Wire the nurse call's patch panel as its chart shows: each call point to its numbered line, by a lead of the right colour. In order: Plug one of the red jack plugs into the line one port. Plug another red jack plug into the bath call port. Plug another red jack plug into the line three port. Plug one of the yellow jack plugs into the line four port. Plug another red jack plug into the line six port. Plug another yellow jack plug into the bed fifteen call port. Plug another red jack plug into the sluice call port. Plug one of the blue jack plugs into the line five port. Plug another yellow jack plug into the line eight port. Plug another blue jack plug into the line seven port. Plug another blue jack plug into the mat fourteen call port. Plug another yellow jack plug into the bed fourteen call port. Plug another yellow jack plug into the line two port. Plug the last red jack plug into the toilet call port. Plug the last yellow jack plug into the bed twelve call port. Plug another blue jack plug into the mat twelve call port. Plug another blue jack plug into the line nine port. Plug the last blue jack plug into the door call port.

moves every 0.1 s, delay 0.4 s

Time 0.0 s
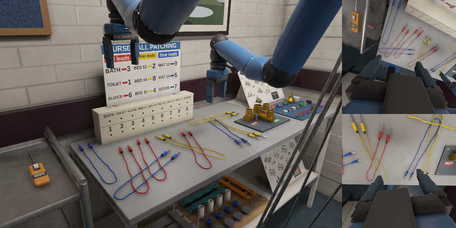C521 R546575502500600500564500577094e578532430 L457532453500600500564500577094e490497385

hold
B500499497
B501497490
B503494481
B504491472
B505488463
B506486454
B508483447
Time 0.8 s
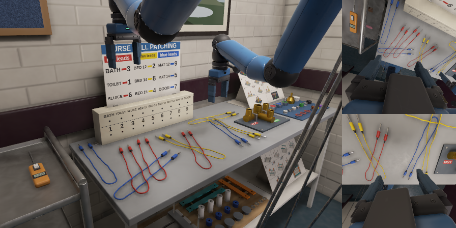C521 R549575503500600500566500575094e580532431 L459531456500600500566500575094e491497386

R501500500 B508481440
L501499500 B509479434
B509478429
B509476425
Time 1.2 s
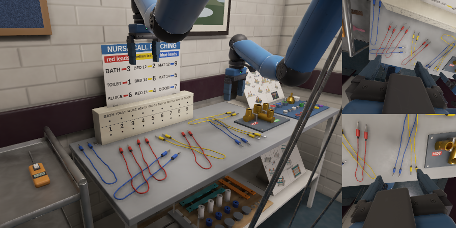C521 R571575511500600500575500567094e591532435 L476532475500600500575500567094e498497400

B509475422
B510474420
B510474420
B510475421
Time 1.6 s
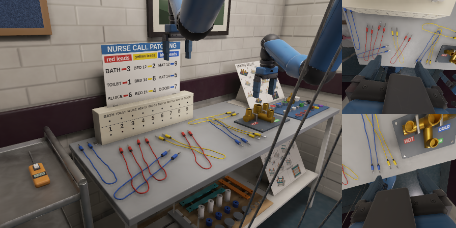C521 R608575517500600500587500550094e612532439 L508532502500600500587500550094e513497424

B510476423
B509477426
B509478430
B508480436
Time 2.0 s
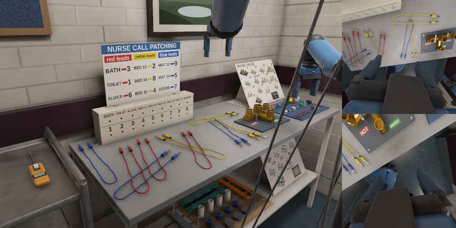C521 R654575515500600500596500527094e638532438 L554532525500600500596500527094e539497447

B508481442
B507484449
B506487456
B504489465
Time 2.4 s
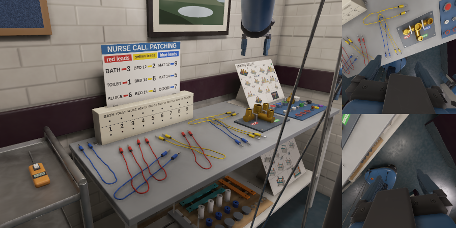C521 R694575503500600500600500505094e661532431 L598532535500600500600500505094e567497463

B504492474
B503495484
B501498493
hold
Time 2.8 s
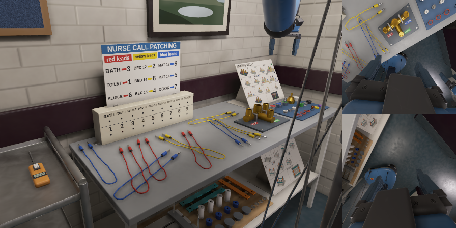C521 R719575490500600500600500490094e677532424 L629532536500600500600500490094e589497470

hold
hold
hold
hold
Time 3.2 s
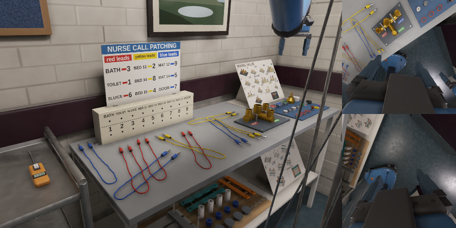C521 R725575486500600500599500486094e682532420 L637532536500600500599500486094e596497471

R494498498501497500500 L495502498505500497460
R485495496503494500500 L486505495510500494460
R471490492505489500500 L471510489510500494460
R458486488507484499500 L458514484510499495500
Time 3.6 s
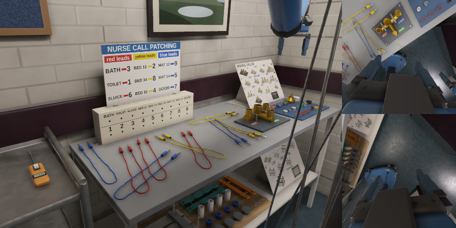C521 R725575486500600500599500486094e682532420 L636531536500600500599500486094e596497471

R446484485509480500500 L448519481508499497460
R440484483511477502500 L443522479505498500460
R438486483511476503500 L442524479503497502500
R438488483510475504500 L442525479501496502500
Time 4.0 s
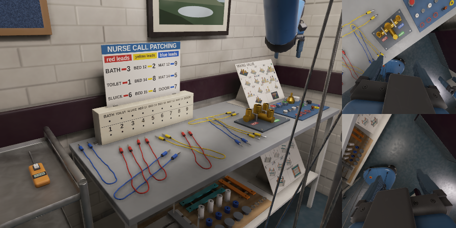C521 R716572484500600506600500499094e678534416 L628535533507599513599494486077e590509464

R437490482510474505500 L441526479499495503500
R437491482510475506500 L441525480497494504500
R437492482509475508500 L440525480496494504500
R437494481509475509500 L440525479496493503500
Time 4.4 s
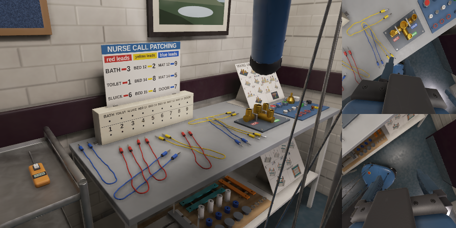C521 R689566477494598520594499533094e666538399 L603544524508597521599495489030e574526449

R437495481508475509500 L440525479498493502500
R438496481507474509500 L441524479501494501500
R438496481506474511500 L441524479504494501500
R438497481505475512500 L441524479506493502500
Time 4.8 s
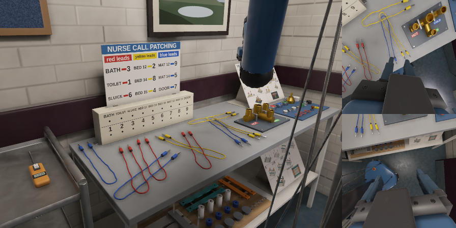C521 R662562469475593528575500566094e660538382 L577555514502598518600499498030e563533436

R440498482504475511500 L441524479506493502500
R444499483503476511500 L441524479506494501500
R452499486502480510500 L441524480506494501500
R462499489501485508500 L440524480506493502500
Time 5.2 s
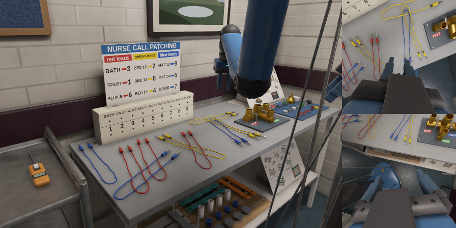C521 R635560460453585523545500590094e662536371 L550566505499598521600499508030e555537421

R474499492501489506500 L440524479506493502500
R484500495500493504500 L440524479506493502500
R492500498500497502500 L440524479505493503500
L440524479505494503500
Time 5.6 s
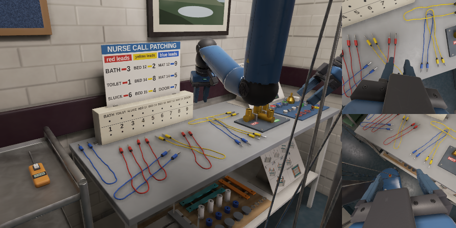C521 R612559453436576509513500599094e667537372 L524577496496596529599499517030e555539407

L440524479506494502500
L440524479505494502500
L440524479504495503500
L440524479504495502500
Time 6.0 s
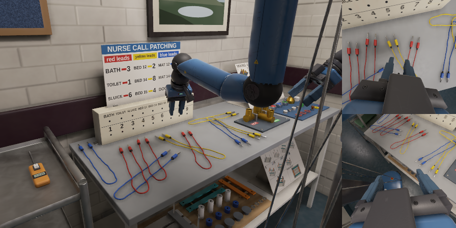C521 R606559451432573503505500600094e667537375 L498587486490593537596500527030e557539405

L441524480503496502500
L444522481502497502500
L453520484
L463517487
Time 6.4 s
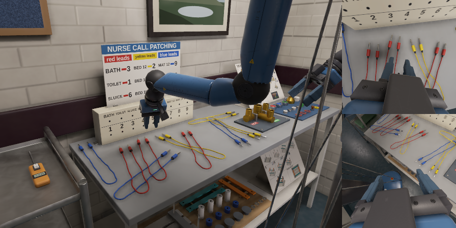C521 R606559451432573503505500600094e667537375 L473598477485589543594499534030e551538410

L476514492
L487510496
hold
L499501499
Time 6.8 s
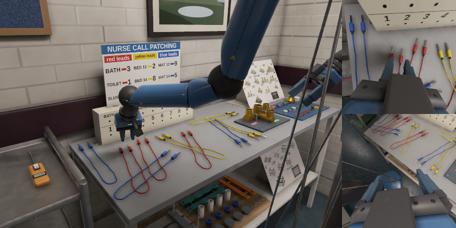C521 R606559451432573503505500600094e667537375 L450608469482588545593500537030e535536415

hold
hold
hold
hold
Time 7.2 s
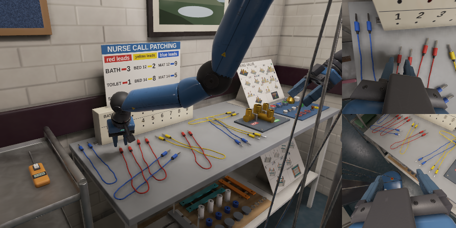C521 R606559451432573503505500600094e667537375 L445611467482588545593500537030e527534416

L500506502
L500513504
L500517505
L500519504
L500515503
L500509502500500500470
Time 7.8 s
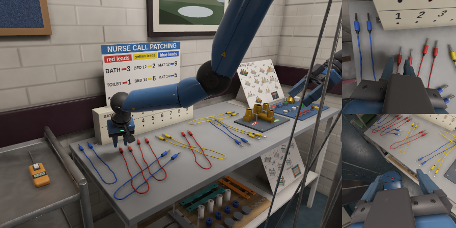C521 R606559451432573503505500600094e667537375 L445612467482588544593500537030e527533417

hold
L500500500
hold
hold
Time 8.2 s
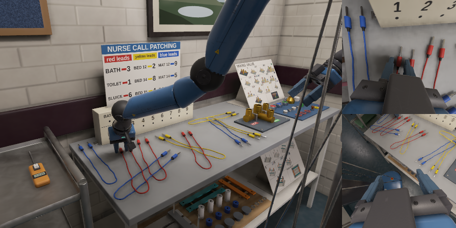C521 R606559451432573503505500600094e667537375 L445620469482588544593500537030e522531419

hold
L500499500
L500494500
L500487500500499500500
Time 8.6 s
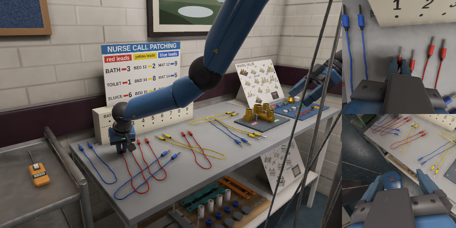C521 R606559451432573503505500600094e667537375 L445621469482588545593500537013e522531419

L498479502500494500500
L496476505500489500500
L493478510500484500500
L490485515500482500500
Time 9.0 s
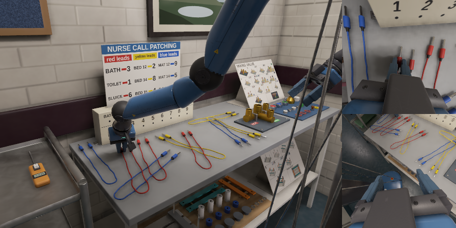C521 R606559451432573503505500600094e667537375 L445619469482588544593500538013e522531419

L487495520500487500500
L488503521500494500500
L492508513
L497510505
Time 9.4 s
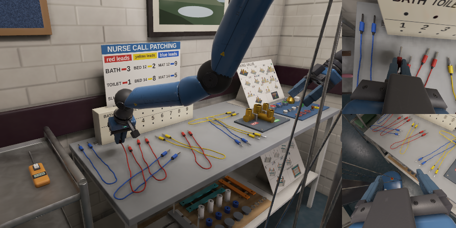C521 R606559451432573503505500600094e667537375 L443610473474588540584500555013e528533418

L500506501
hold
hold
hold
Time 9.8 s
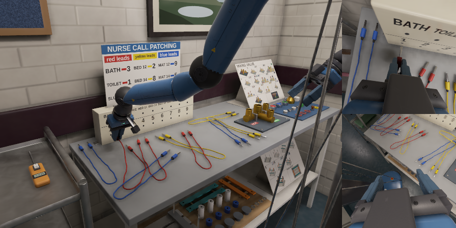C521 R606559451432573503505500600094e667537375 L439612480471588537579500562013e523531423

hold
L498500502
L497499504
L496499505
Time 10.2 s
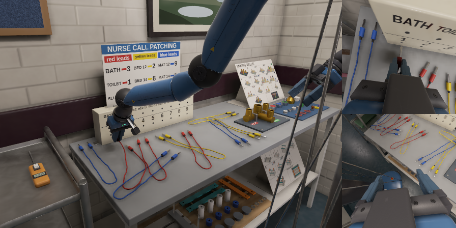C521 R606559451432573503505500600094e667537375 L439613480471588538579500562013e522530424

L496500506
L495500507
L494499508
L493500509
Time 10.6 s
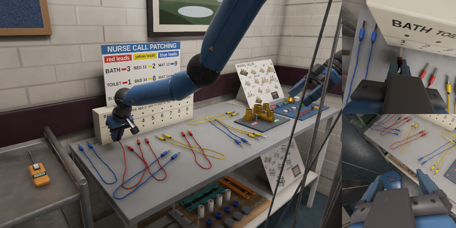C521 R606559451432573503505500600094e667537375 L438612481471588538579500562013e521530425

L492499510
L491500511
L490500512
L489499513
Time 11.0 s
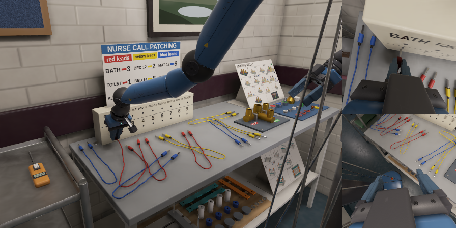C521 R606559451432573503505500600094e667537375 L435613484471588537579500562013e517527427

L488498515
hold
L493498509
L494498508502500502500
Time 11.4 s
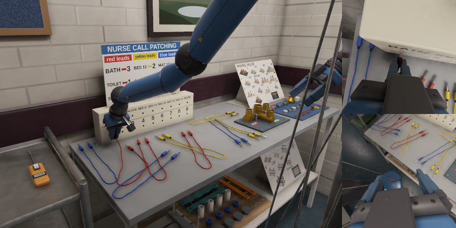C521 R606559450432573504505500600094e667537375 L434613486472589536579500562013e512523431

hold
hold
L497498504
L500498500502500502514
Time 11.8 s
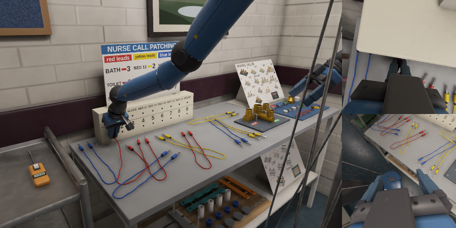C521 R606559450432573503505500600094e667537375 L432613488472589536579500562013e509521433

L501498500
L501498500
hold
L500499500
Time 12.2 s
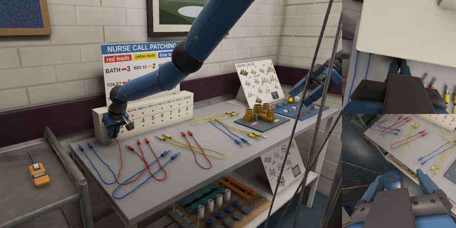C521 R606559451432573503505500600094e667537375 L432613488472589536579500562013e509522433

hold
L500500500
L503497497
L506492492
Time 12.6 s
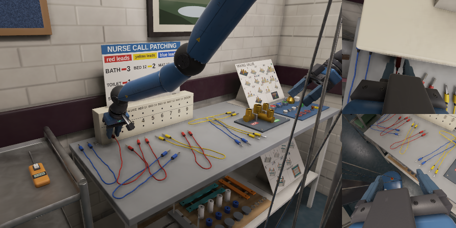C521 R606559451432573503505500600094e667537375 L433612488471588537579500562027e511523432

L509487488
L511485488500501500503
L514489493499504499500
L517494500496508497500
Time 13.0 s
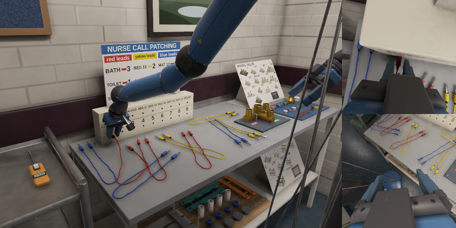C521 R606559451432573503505500600094e667537375 L433612487471588537579500562027e513524431

L524499504492515495500
L531502506489521494500
L534503506488522494500
L532503505489520495500
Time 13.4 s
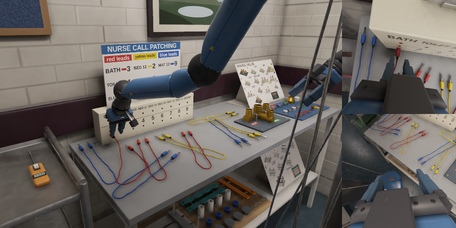C521 R606559451432573503505500600094e667537375 L439606483473589537581500558027e521530425

L529506503493513497500
L526509502497505499500
L516511501499501500500
L506510501
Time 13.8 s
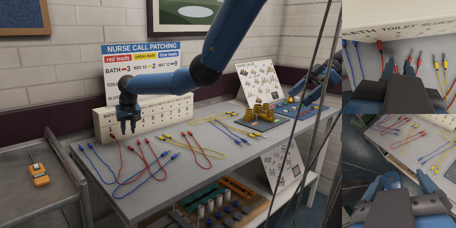C521 R606559451432573503505500600094e667537375 L452607485490596527595501532030e523530427

L501506501
hold
hold
hold
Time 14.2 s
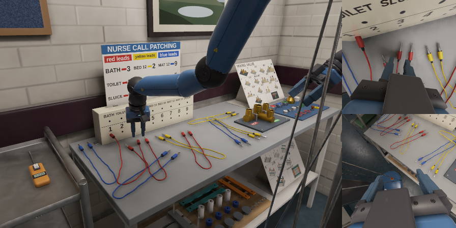C521 R606559451432573503505500600094e667537375 L461611486494597523597501524030e527531427

hold
hold
L500503501
L499508503
